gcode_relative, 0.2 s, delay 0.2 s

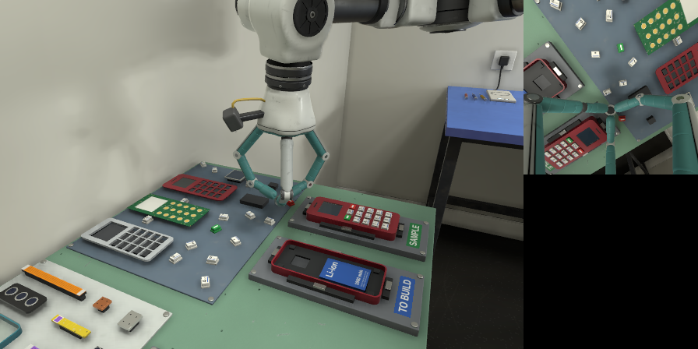R 472 80 814, 9 -3 -100, 78 -62 9, 13, tips 0 -12 167, 12 7 167, -12 7 167. Base. Camera 117 402 1105, 70 -57 -43, -63 -78 -1

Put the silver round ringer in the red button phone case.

G91 G1 X-25.7 Y15.7 Z-4.2 A-1.9 B-1.7 C4.5 S11.5
